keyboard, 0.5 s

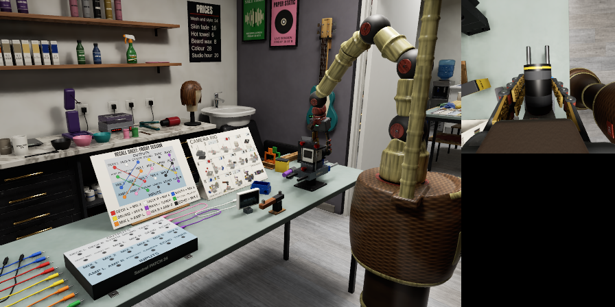R 471 458 1691, 19 96 19, 70 0 -72, 56. Base. Camera 629, 0 27 96, 100 1 0

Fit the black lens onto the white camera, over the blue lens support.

> a1 s1 z17
